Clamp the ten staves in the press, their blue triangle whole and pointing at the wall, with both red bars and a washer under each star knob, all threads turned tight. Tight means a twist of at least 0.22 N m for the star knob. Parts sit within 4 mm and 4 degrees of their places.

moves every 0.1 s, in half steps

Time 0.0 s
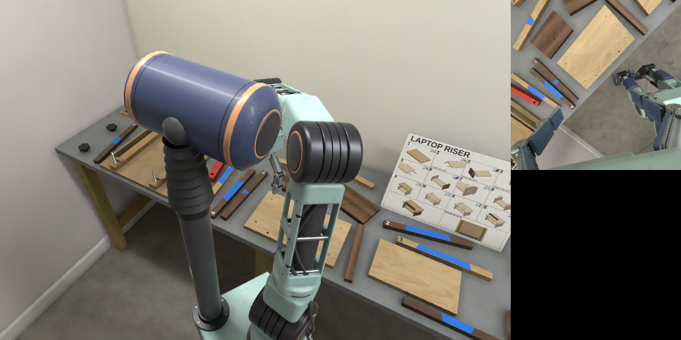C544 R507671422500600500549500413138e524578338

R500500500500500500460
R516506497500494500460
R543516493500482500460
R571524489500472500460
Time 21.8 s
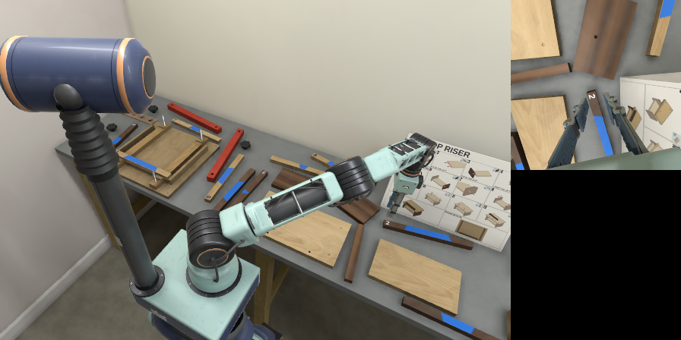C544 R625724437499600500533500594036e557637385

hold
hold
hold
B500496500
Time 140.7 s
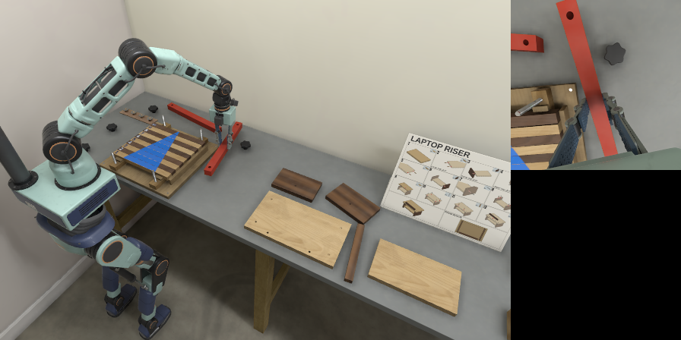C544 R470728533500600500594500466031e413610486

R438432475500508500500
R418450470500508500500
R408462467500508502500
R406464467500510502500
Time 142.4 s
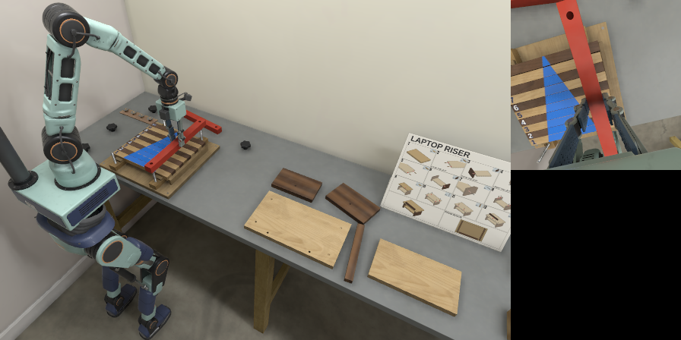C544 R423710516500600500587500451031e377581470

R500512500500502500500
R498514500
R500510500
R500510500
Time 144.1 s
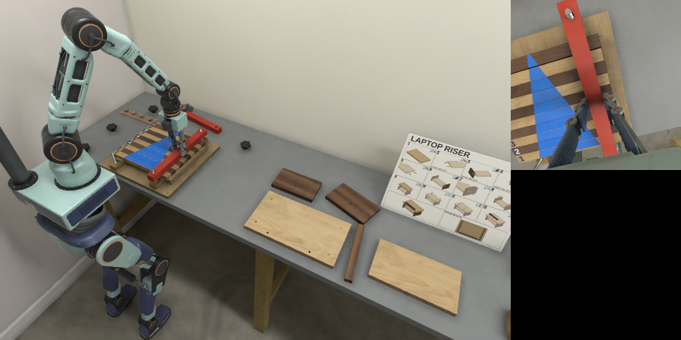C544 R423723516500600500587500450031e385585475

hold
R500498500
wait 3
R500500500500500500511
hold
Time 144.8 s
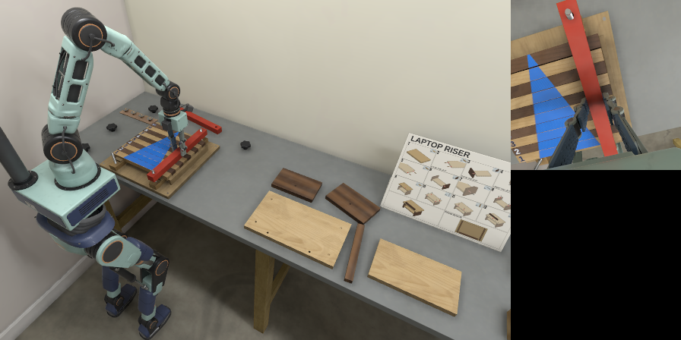C544 R423723516500600500587500450032e385585475

hold
hold
hold
hold
R500476504500498500500
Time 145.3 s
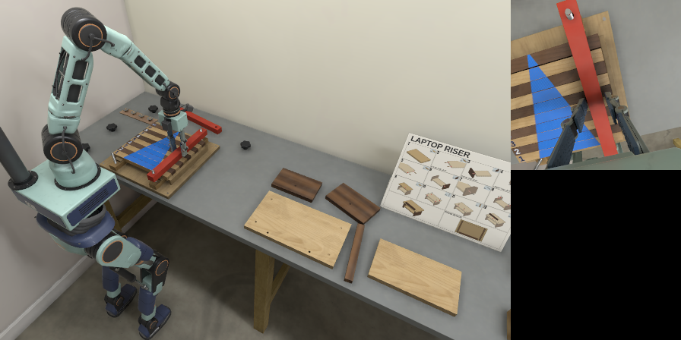C544 R423723516500600500587500450043e385585475

R499452512500494500500
R501442538500482500500
R503450566500470500500
R504472586500460500500
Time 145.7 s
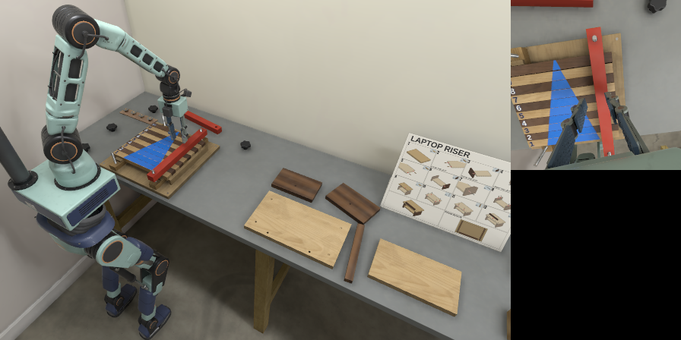C544 R423711526500600500594500466043e381583474

R503494596500456500500
R503512600500454500500
R503518598500454500500
R505518597500454500500
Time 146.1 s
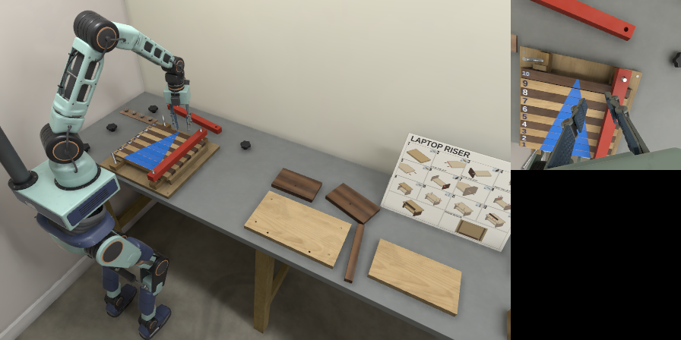C544 R423713545500600499600500496043e389590484

R505518599502454500500
R503518600502454500500
R503518598502454500500
R503518596502456498500
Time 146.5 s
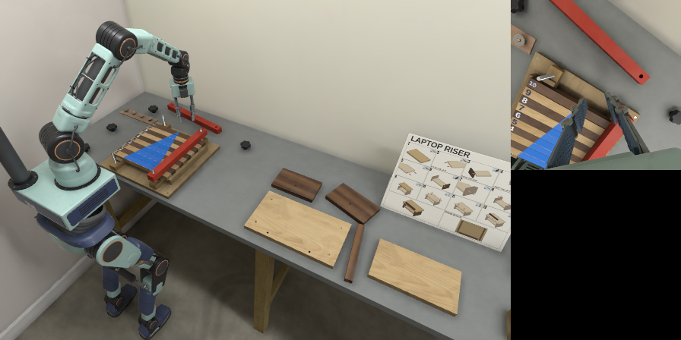C544 R424717569499600499594501534043e396602497

R503518596502456498500
R503518600502454500500
R505520599500454500500
R505518599502454498500
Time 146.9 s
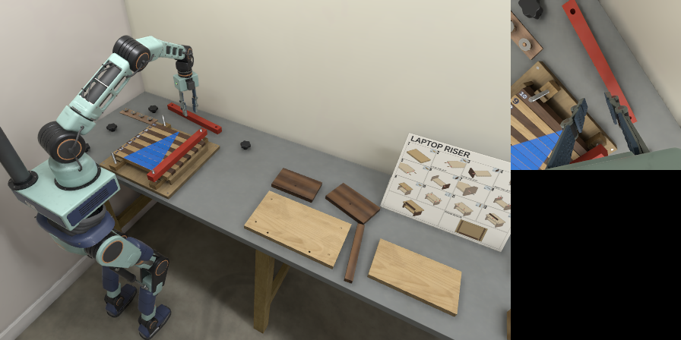C544 R425721591499600499576501565043e400618511

R503518592502458498500
R501526566502470498500
R501532542502482498500
R503522518
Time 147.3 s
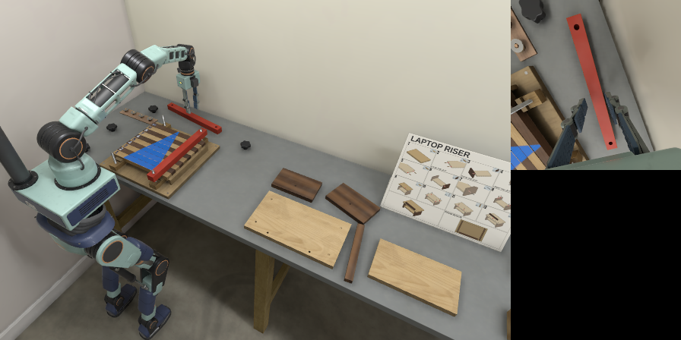C544 R425727604500600499562501579043e398635523

R502508506502498500500
R502502500
hold
hold
hold
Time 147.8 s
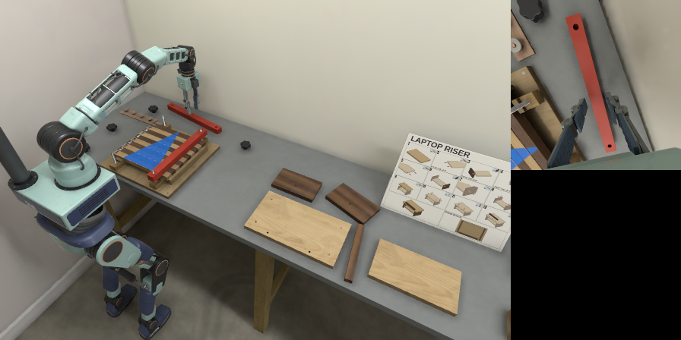C544 R425728604500600500561500579043e398636523

R500516500
R498530498
R498536498
R500530500
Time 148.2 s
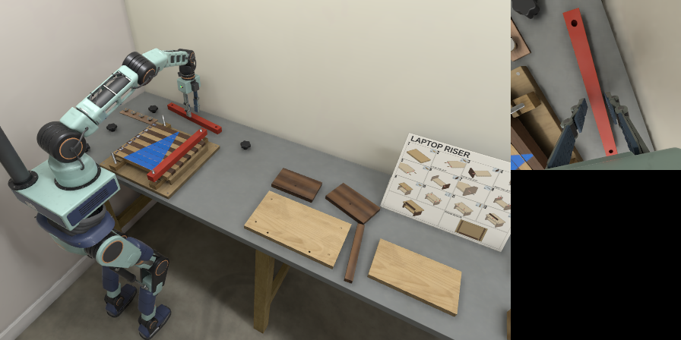C544 R425733603500600500562500579043e399638524

R500530500
R498526500
R498516500
hold
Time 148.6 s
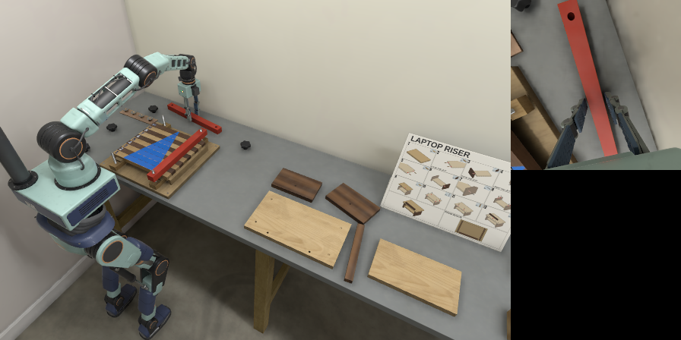C544 R425738603500600500562500579043e399640524

hold
R500500500500500498479
hold
hold
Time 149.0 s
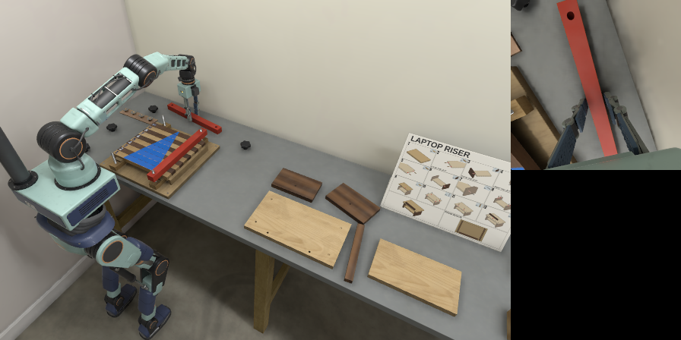C544 R425738604500600500562500579035e399640524

hold
hold
hold
hold
hold
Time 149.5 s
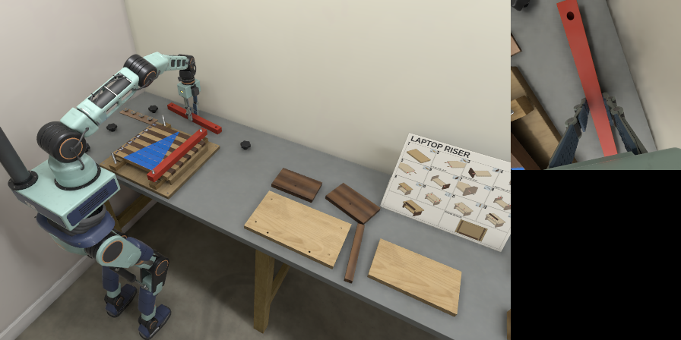C544 R425738604500600500562500579031e399640524

R502472500
R500444498500502500500
R496418494502504500500
R489406485500510502500
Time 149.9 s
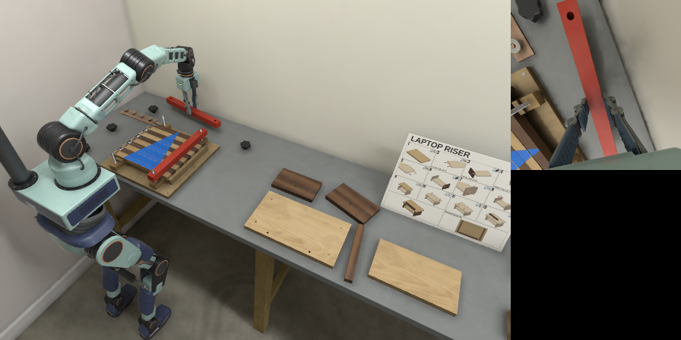C544 R424728603501600500563499578031e398633522

R474408470500520502500e495424464
R459422455500530500500e489410451
R448444438500540500500
R441462430500548502500
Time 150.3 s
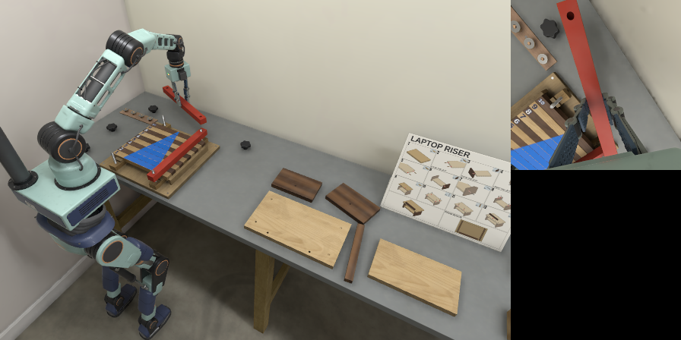C544 R415710592500600501581499558031e395614512

R437480423498552502500
R435488423498552502500
R435492423498552502500
R436490421498552502500
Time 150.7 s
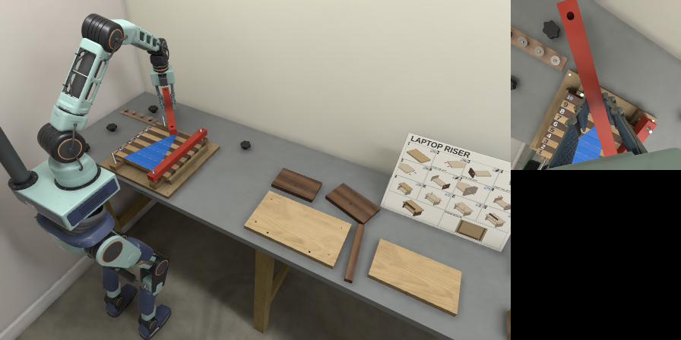C544 R401708575500600501598500522031e386597500

R434490421498552500500
R435490423498552500500
R435492423498552502500
R437490423498552502500
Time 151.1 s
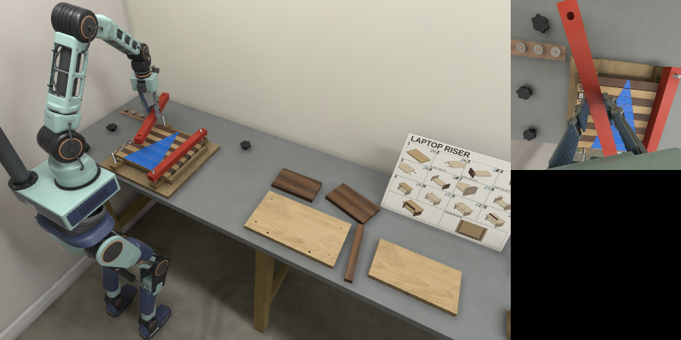C544 R389707560500600501599500487031e374586489

R435492425500552502500
R437496427500550500500
R456512447498534500500
R474528470498520502500
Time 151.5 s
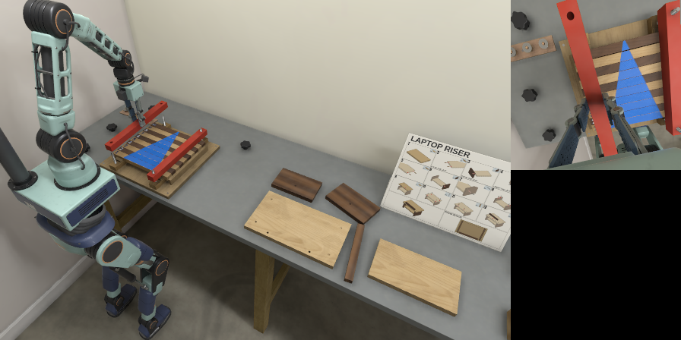C544 R376707544501600501589500454031e363579479

R491524491
R498512498
R500502500
R500500500500500500500
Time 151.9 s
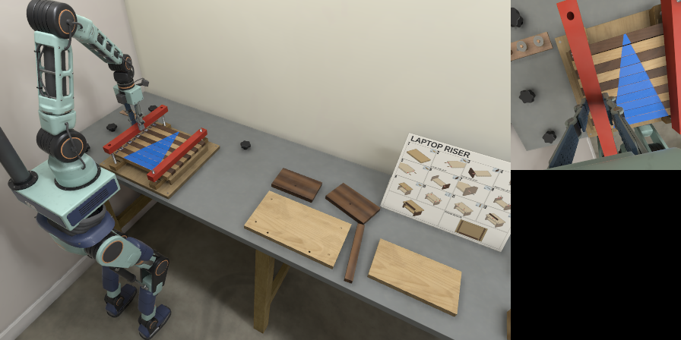C544 R375711543500600500587500451031e364580480

hold
hold
R500506498
R500512498
R500512498
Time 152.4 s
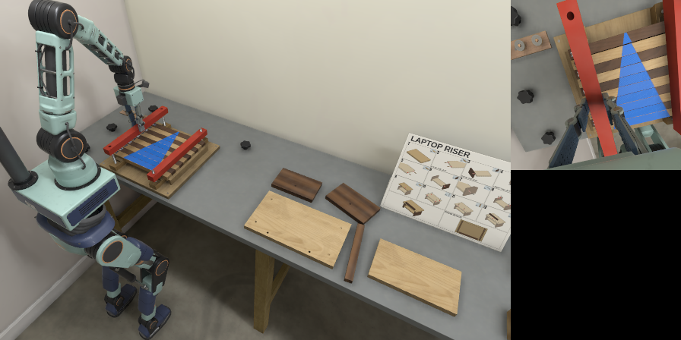C544 R375712543500600500587500451031e364580481

R498510500
R498510500
R500510500
hold
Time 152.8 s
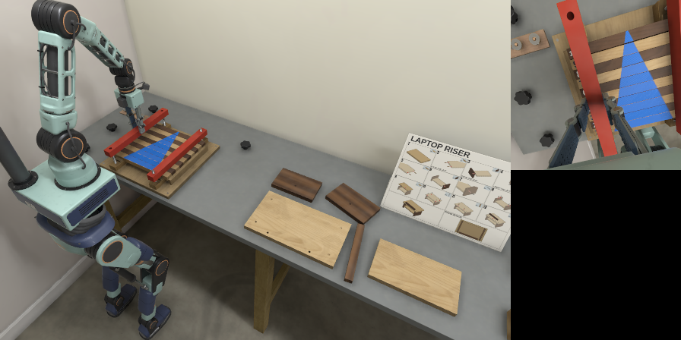C544 R375715543500600500587500451031e365581483

hold
hold
R500512500
R500526500
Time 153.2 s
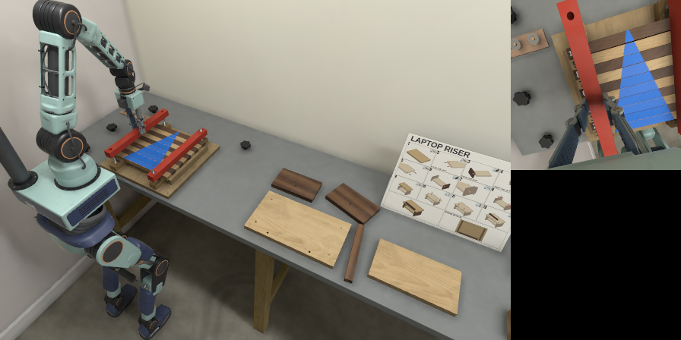C544 R375717543500600500587500450031e366581484

R500532500
R500530500
R500524498
R500516500
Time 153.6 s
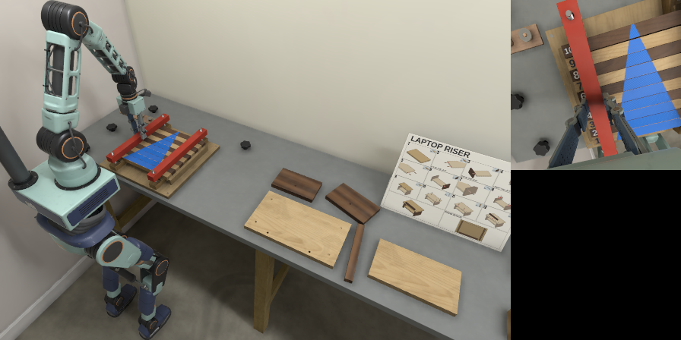C544 R375723543500600500587500450031e368584488

hold
hold
R500500500500500500500
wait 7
R500498500500500500511
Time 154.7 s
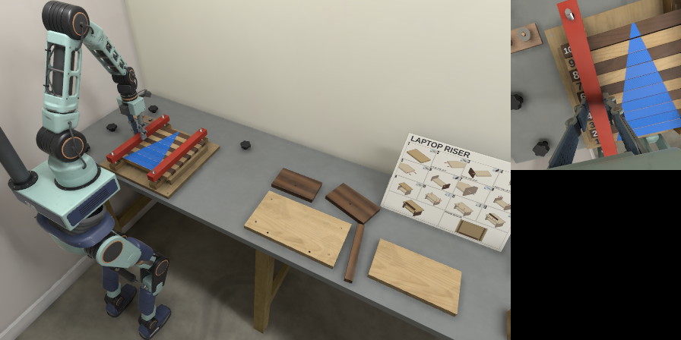C544 R375723543500600500587500450032e368584489

R500500500
hold
hold
hold
hold
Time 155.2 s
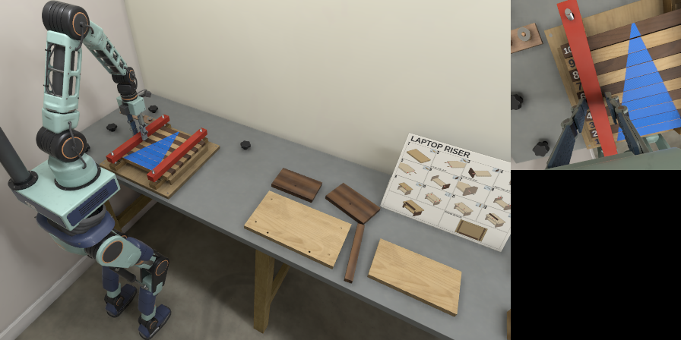C544 R375723543500600500587500450043e368584489

R498476504
R495454514
R485446537500500498500
R476454560
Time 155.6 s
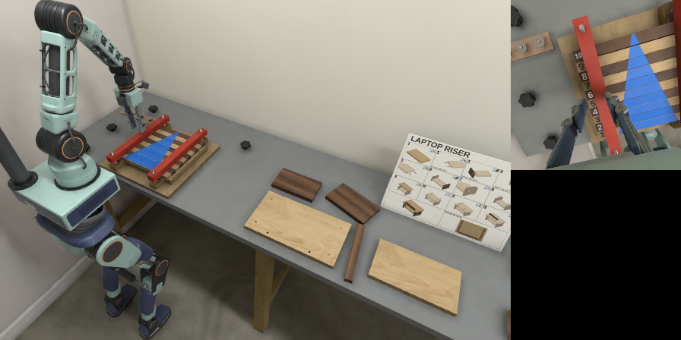C544 R373714548500600500587500451043e366582486

R468476580
R464500588
R464516588
R463522592
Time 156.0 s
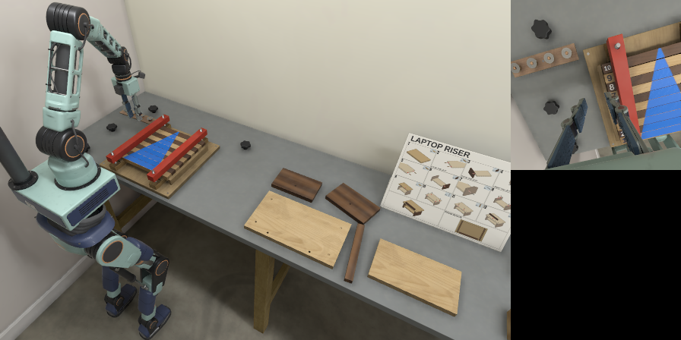C544 R365714567500600499587499451043e365588497

R465524590
R464524588
R464524588
R466522588
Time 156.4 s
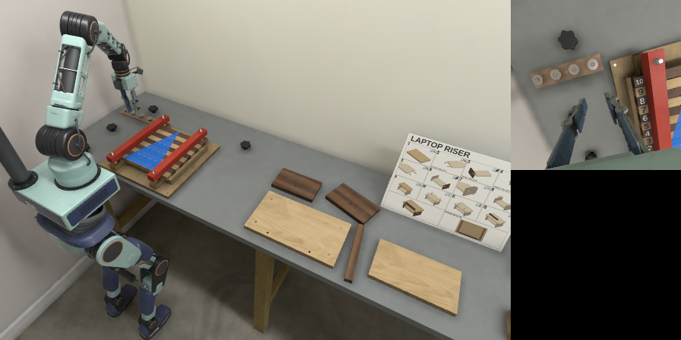C544 R357719587500600499587499451043e364599513

R465522590
R464524588
R464524588
R466524584
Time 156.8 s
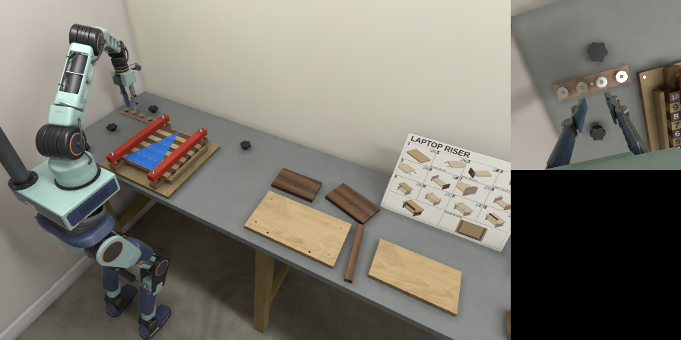C544 R349724606500600499587499451043e359613527

R475528562
R487532537
R495522516
R500508506
